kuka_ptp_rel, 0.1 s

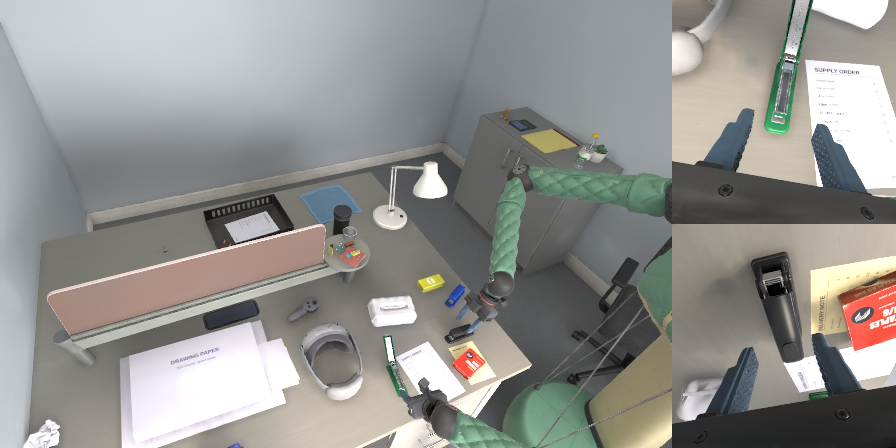R joints 60 45 -94 116 38 -61 55, 665 -101 75, 38 20 -90, -47 88 0, 52. L joints 63 44 -89 80 116 -34 120, 886 185 90, 26 -70 -67, -94 -34 0, 56. Torso joints 795. Base. Camera 1188 807 1345, -1 -74 -68, -100 -5 7

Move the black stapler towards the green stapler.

R: PTP_REL {A1 -0.07, A2 -1.03, A3 0.18, A4 -1.35, A5 0.22, A6 0.18, A7 -0.32}
L: PTP_REL {A1 0.02, A2 0.02, A3 -0.02, A4 0.05, A5 -0.03, A6 0.02, A7 0.04}
